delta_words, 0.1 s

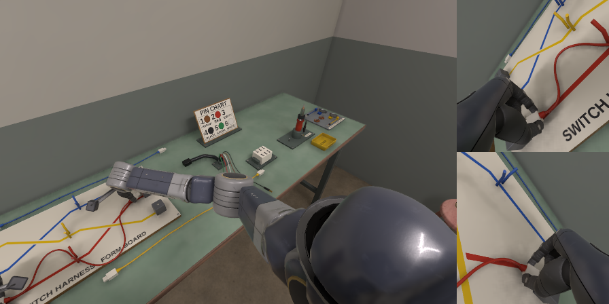R -350 619 491, 12 98 15, -76 -1 65, 5, tips 15 32 125, 16 60 126, 6 45 63, -10 43 56, -22 41 51. L -563 619 171, -17 98 -9, 55 2 -83, 4, tips 16 -34 124, 16 -62 125, 6 -45 63, -11 -43 56, -22 -42 51. Base. Head -41 39. Camera 655, 0 64 77, 100 0 0

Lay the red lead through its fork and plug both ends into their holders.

R right 2 down 1 away 2 tipaway 0 close 5t502519494i503482494m500500500r500500500l500500500 L left 3 near 1 cw 1 close 4t502483494i502516494m500500500r500500500l500500500 B500500500
